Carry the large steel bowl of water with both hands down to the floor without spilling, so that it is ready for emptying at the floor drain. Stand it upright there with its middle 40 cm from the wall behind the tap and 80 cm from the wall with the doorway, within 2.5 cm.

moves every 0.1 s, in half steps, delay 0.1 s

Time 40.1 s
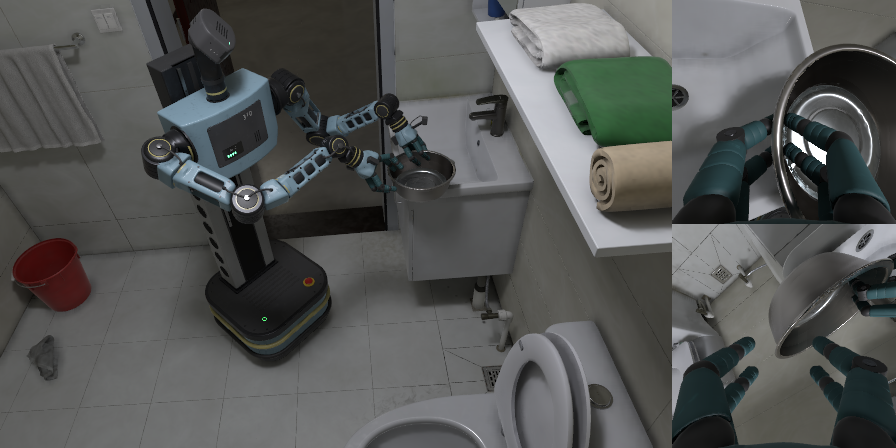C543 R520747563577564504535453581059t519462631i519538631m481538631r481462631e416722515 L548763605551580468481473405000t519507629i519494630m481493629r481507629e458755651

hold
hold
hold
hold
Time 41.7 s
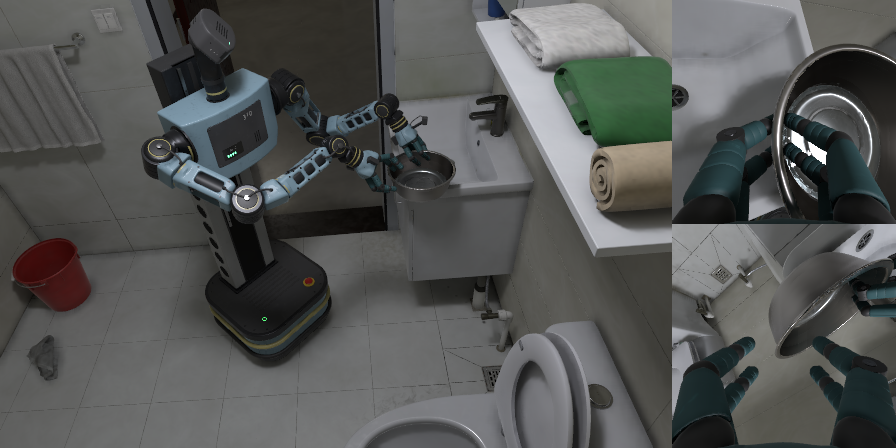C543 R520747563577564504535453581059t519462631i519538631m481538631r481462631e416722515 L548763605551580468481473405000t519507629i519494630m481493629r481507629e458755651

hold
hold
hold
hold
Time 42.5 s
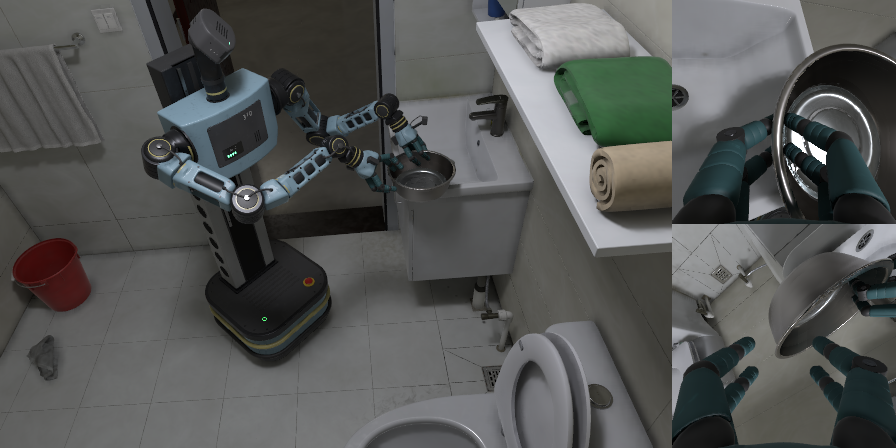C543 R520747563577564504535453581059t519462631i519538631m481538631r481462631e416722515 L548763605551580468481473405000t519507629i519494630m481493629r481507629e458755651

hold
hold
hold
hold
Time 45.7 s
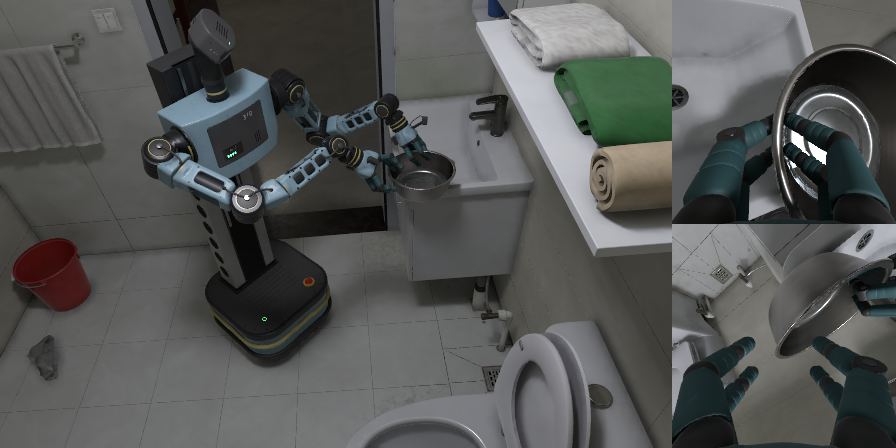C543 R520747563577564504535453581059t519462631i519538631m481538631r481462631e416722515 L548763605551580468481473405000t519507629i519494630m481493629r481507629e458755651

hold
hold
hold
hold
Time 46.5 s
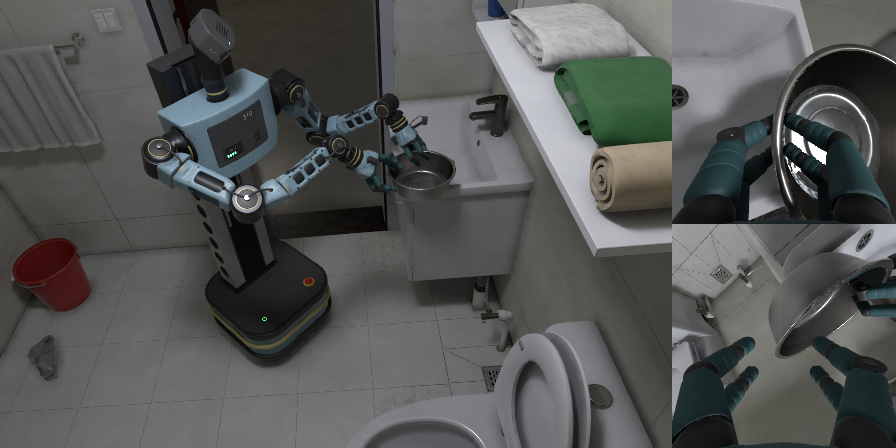C543 R520747563577564504535453581059t519462631i519538631m481538631r481462631e416722515 L548763605551580468481473405000t519507629i519494630m481493629r481507629e458755651

hold
hold
hold
hold
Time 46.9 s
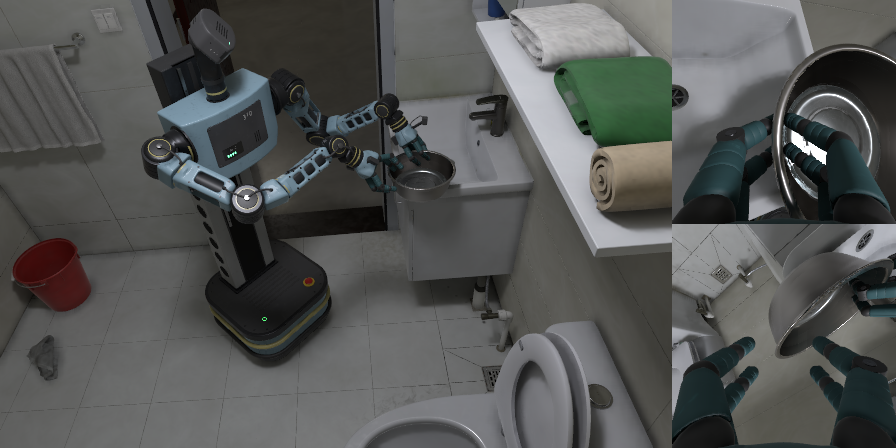C543 R520747563577564504535453581059t519462631i519538631m481538631r481462631e416722515 L548763605551580468481473405000t519507629i519494630m481493629r481507629e458755651

hold
hold
hold
hold
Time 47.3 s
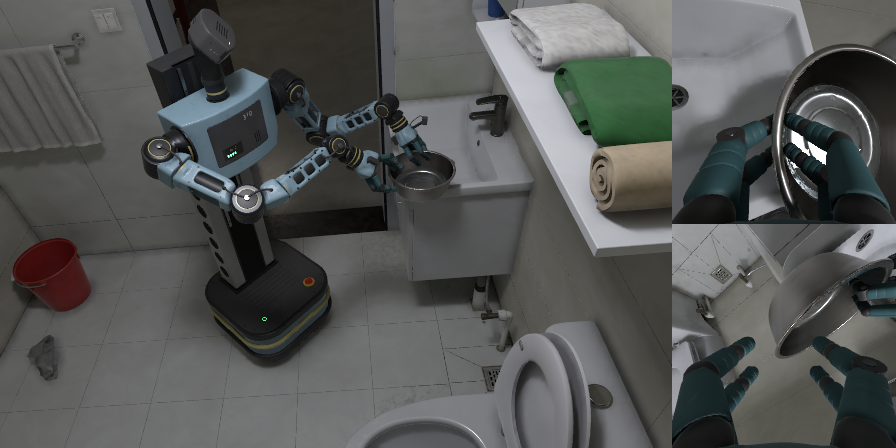C543 R520747563577564504535453581059t519462631i519538631m481538631r481462631e416722515 L548763605551580468481473405000t519507629i519494630m481493629r481507629e458755651

hold
hold
hold
hold
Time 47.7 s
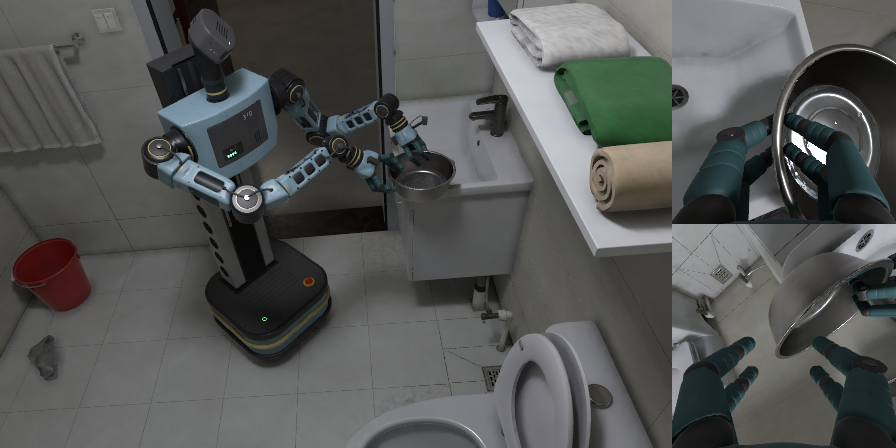C543 R520747563577564504535453581059t519462631i519538631m481538631r481462631e416722515 L548763605551580468481473405000t519507629i519494630m481493629r481507629e458755651

hold
hold
hold
hold
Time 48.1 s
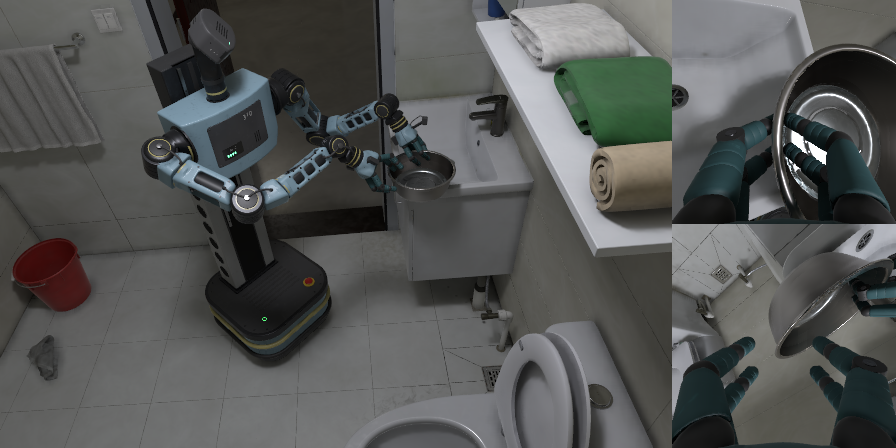C543 R520747563577564504535453581059t519462631i519538631m481538631r481462631e416722515 L548763605551580468481473405000t519507629i519494630m481493629r481507629e458755651

hold
hold
hold
hold
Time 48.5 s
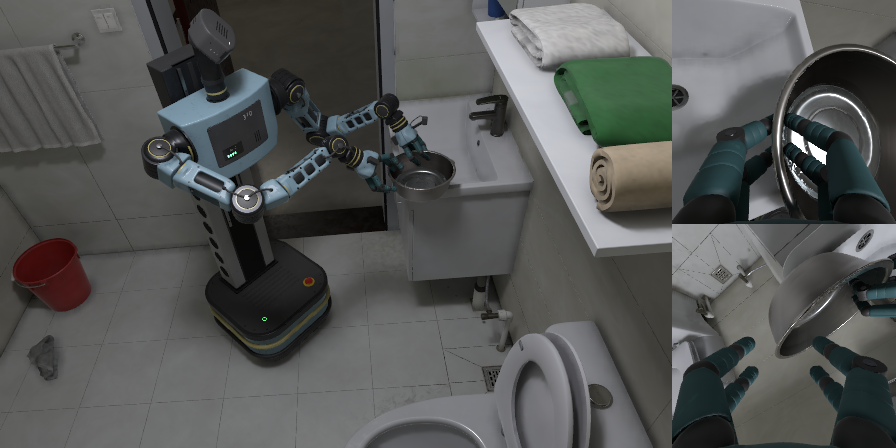C543 R520747563577564504535453581059t519462631i519538631m481538631r481462631e416722515 L548763605551580468481473405000t519507629i519494630m481493629r481507629e458755651

hold
hold
hold
hold
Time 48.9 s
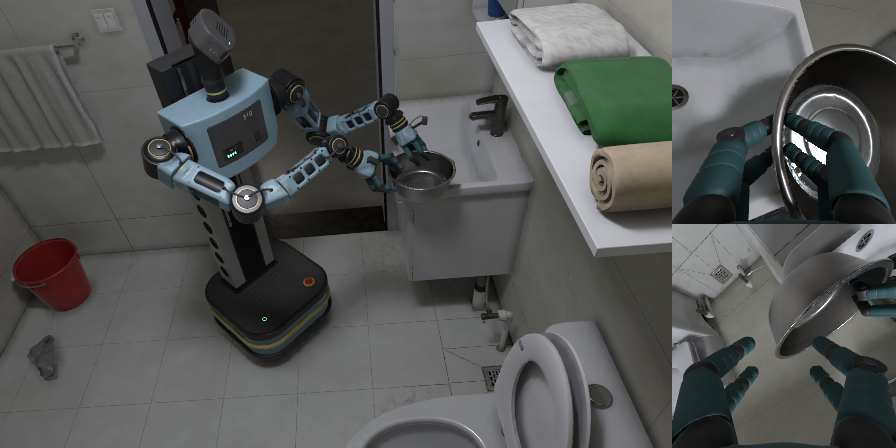C543 R520747563577564504535453581059t519462631i519538631m481538631r481462631e416722515 L548763605551580468481473405000t519507629i519494630m481493629r481507629e458755651

hold
hold
hold
R504506500500496498500t500505500i500495500m500495500r500505500
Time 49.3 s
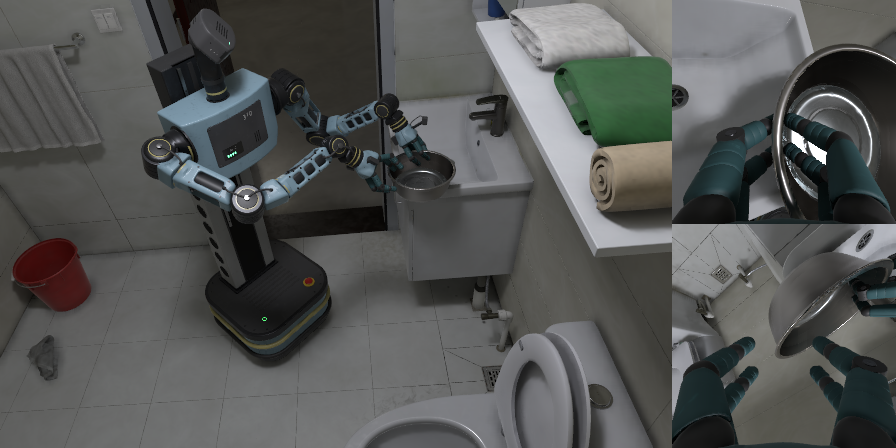C543 R520747563577564504535453581059t519462631i519538631m481538631r481462631e416722515 L548763605551580468481473405000t519507629i519494630m481493629r481507629e458755651

R510514501502492496500
R520526502504488497500t500505500i500495500m500495500r500505500
R526534501506486497500t500505500i500495500m500495500r500505500
R528542501506486499500t500505500i500495500m500495500r500505500
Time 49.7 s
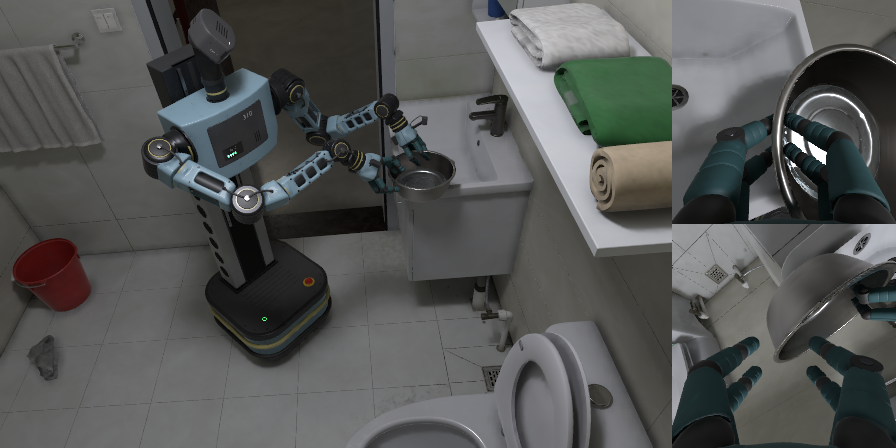C543 R522750563577563509530452582050t519467631i519533631m481533631r481467631e416722516 L548763605551580468481473405000t519507629i519494630m481493629r481507629e458755651

R526542501504490498500t500505500i500495500m500495500r500505500
R520540500502494498500t500506500i500495500m500495500r500505500
R516534500t500506500i500495500m500495500r500505500
R512528499t500506500i500495500m500495500r500505500 Li500530478m500525484r500476485
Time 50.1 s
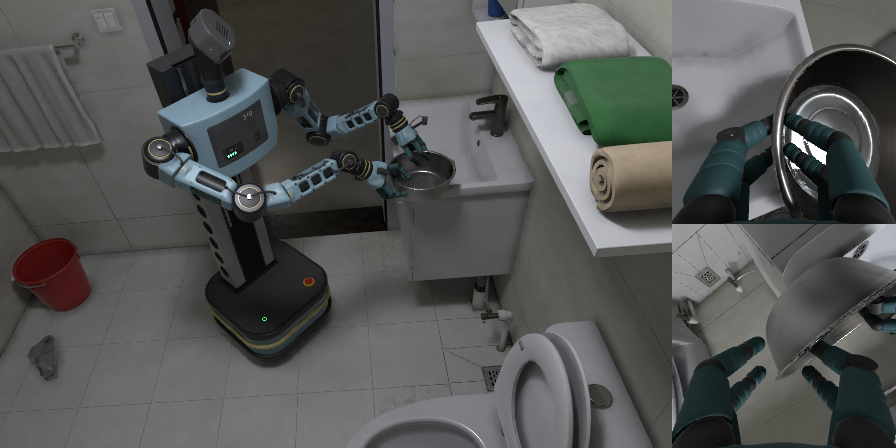C543 R527757564577562514525450583036t519475631i519527631m481527631r481473631e417724519 L548763605551580468481473405000t519507629i519494630m481493629r481507629e458755651

R508520499t500506500i500495500m500495500r500505500
R504512500t500506500i500495500m500495500r500505500
Rt500506500i500500499m500495500r500505500
Rt500506500i500501500m500495500r500505500
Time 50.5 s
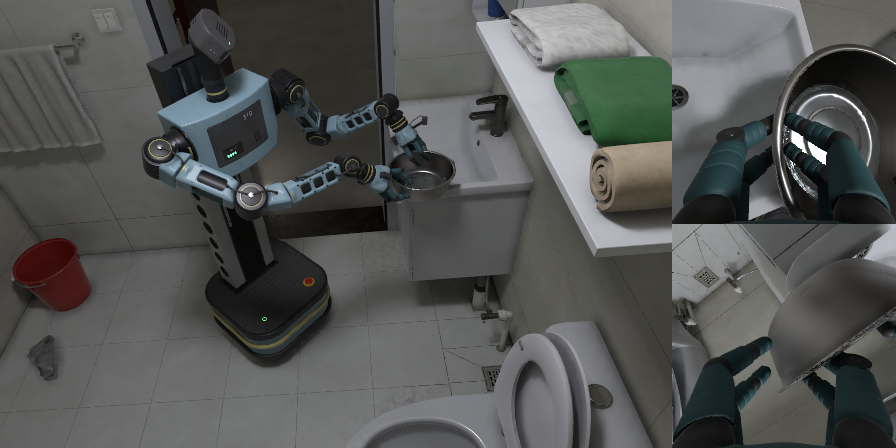C543 R528760564577562515525449583025t519481631i519523631m481522631r481478631e417724521 L548763605551580468481473405000t519507629i519494630m481493629r481507629e458755651

Rt500506500m500495500r500505500
Rt500506500m500495500r500505500
Rt500506500m500495500r500505500
Rt500506500m500495500r500505500
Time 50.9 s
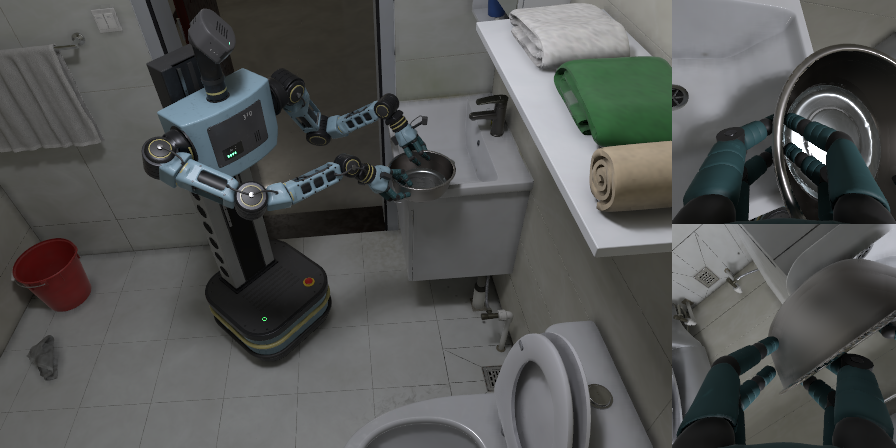C543 R529760564577562514525450583020t519489632i519524631m481516631r481484631e417724521 L548763605551580468481473405000t519507629i519494630m481493629r481507629e458755651

Rt500500499m500495500r500505500
Rm500495500r500505500
Rm500495500r500505500
Rm500495500r500505500
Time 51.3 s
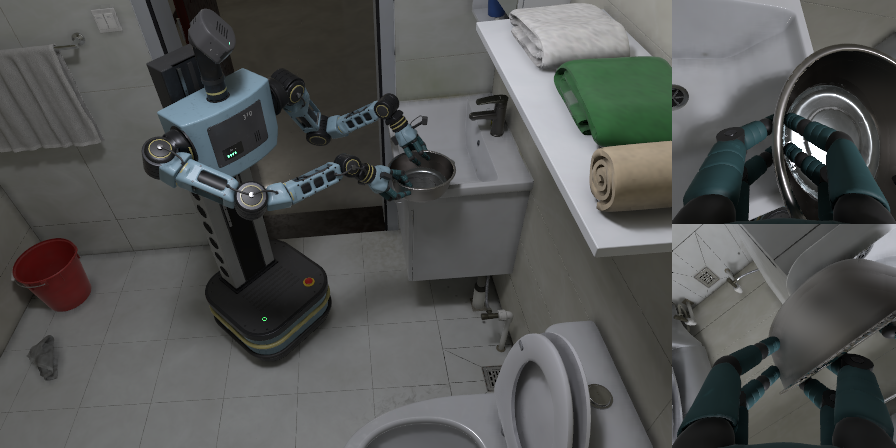C543 R529760564577562514525450583020t519489631i519525631m481510631r481489631e417724521 L548763605551580468481473405000t519507629i519494630m481493629r481507629e458755651

Rm500495500r500500499
Ri500498500m500499500r500502499 Lt500485492i500524485m500518491r500483491
Rt500508497i500485496m500487494r500515493 Lt500486492i500522486m500516492r500485492
Rt500516492i500473489m500476485r500527485 Lt500484491i500523485m500518491r500483491
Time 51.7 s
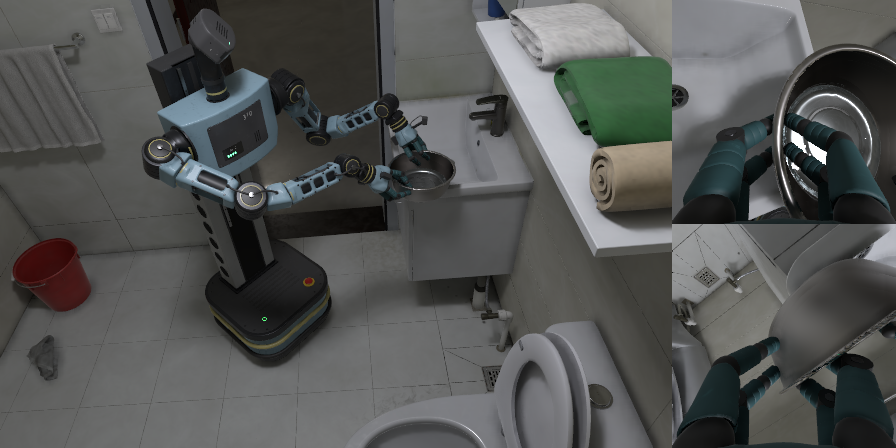C543 R529760564577562514525450583016t519490630i519522631m481507631r481490631e417724521 L548763605551580468481473405000t519507629i519494630m481493629r481507629e458755651

Rt500521488i500467483m500469477r500534477
Rt500518490i500475488m500469478 Li500525484m500520489r500481489
Ri500483493m500469477 Lt500481489i500527482m500522487r500478487
Lt500479487i500530479m500525484r500475484
